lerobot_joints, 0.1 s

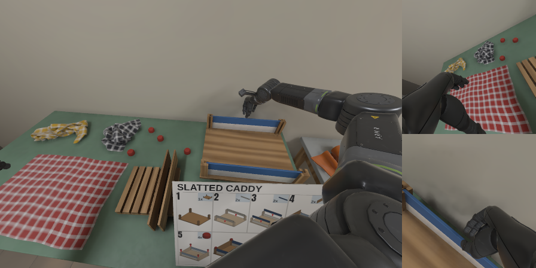R joints 88 68 -103 72 75 -44 38, 548 -534 134, 0 7 -100, 92 -39 -3, 15, tips 15 32 125, 21 62 125, 4 62 125, -12 63 122, -28 64 109. L joints 77 82 -56 123 81 -76 31, 401 337 314, 0 0 -100, -98 17 0, 96, tips 15 12 123, 21 -106 124, 4 -106 125, -13 -107 122, -28 -104 102. Torso joints 393. Base. Head -25 45. Camera 65 -35 628, 64 -30 -71, -42 -91 0
{"right_j1.pos": 87.8, "right_j2.pos": 67.9, "right_j3.pos": -102.7, "right_j4.pos": 72.1, "right_j5.pos": 75.4, "right_j6.pos": -43.8, "right_j7.pos": 37.8, "right_grip.pos": 15, "right_thumb_x.pos": 15.2, "right_thumb_y.pos": 32.1, "right_thumb_z.pos": 124.5, "right_index_x.pos": 20.7, "right_index_y.pos": 61.9, "right_index_z.pos": 125.1, "right_middle_x.pos": 4.0, "right_middle_y.pos": 61.6, "right_middle_z.pos": 124.9, "right_ring_x.pos": -12.4, "right_ring_y.pos": 62.5, "right_ring_z.pos": 122.1, "right_little_x.pos": -27.6, "right_little_y.pos": 64.0, "right_little_z.pos": 109.3, "left_j1.pos": 76.8, "left_j2.pos": 82.4, "left_j3.pos": -56.4, "left_j4.pos": 122.8, "left_j5.pos": 80.8, "left_j6.pos": -76.0, "left_j7.pos": 30.7, "left_grip.pos": 100, "left_thumb_x.pos": 15.1, "left_thumb_y.pos": 12.0, "left_thumb_z.pos": 123.1, "left_index_x.pos": 21.1, "left_index_y.pos": -105.7, "left_index_z.pos": 124.2, "left_middle_x.pos": 4.0, "left_middle_y.pos": -106.2, "left_middle_z.pos": 125.3, "left_ring_x.pos": -12.5, "left_ring_y.pos": -106.9, "left_ring_z.pos": 121.6, "left_little_x.pos": -28.1, "left_little_y.pos": -104.4, "left_little_z.pos": 102.2, "t1.pos": 393.1, "forward.pos": 0.0, "left.pos": 0.0, "turn_left.pos": 0.0, "pan.pos": -25.1, "tilt.pos": 44.9}

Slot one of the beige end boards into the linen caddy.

{"right_j1.pos": 90.5, "right_j2.pos": 68.7, "right_j3.pos": -101.7, "right_j4.pos": 78.3, "right_j5.pos": 72.0, "right_j6.pos": -47.6, "right_j7.pos": 38.8, "right_grip.pos": 15, "right_thumb_x.pos": 15.2, "right_thumb_y.pos": 32.2, "right_thumb_z.pos": 124.5, "right_index_x.pos": 20.6, "right_index_y.pos": 62.0, "right_index_z.pos": 125.1, "right_middle_x.pos": 4.1, "right_middle_y.pos": 61.7, "right_middle_z.pos": 124.8, "right_ring_x.pos": -12.4, "right_ring_y.pos": 62.6, "right_ring_z.pos": 122.1, "right_little_x.pos": -27.5, "right_little_y.pos": 63.8, "right_little_z.pos": 109.3, "left_j1.pos": 76.8, "left_j2.pos": 82.4, "left_j3.pos": -56.4, "left_j4.pos": 122.8, "left_j5.pos": 80.8, "left_j6.pos": -75.9, "left_j7.pos": 30.7, "left_grip.pos": 100, "left_thumb_x.pos": 15.1, "left_thumb_y.pos": 12.0, "left_thumb_z.pos": 123.1, "left_index_x.pos": 21.1, "left_index_y.pos": -105.7, "left_index_z.pos": 124.2, "left_middle_x.pos": 4.0, "left_middle_y.pos": -106.2, "left_middle_z.pos": 125.3, "left_ring_x.pos": -12.5, "left_ring_y.pos": -106.9, "left_ring_z.pos": 121.6, "left_little_x.pos": -28.1, "left_little_y.pos": -104.4, "left_little_z.pos": 102.2, "t1.pos": 393.2, "forward.pos": 0.0, "left.pos": 0.0, "turn_left.pos": 0.0, "pan.pos": -25.1, "tilt.pos": 45.0}
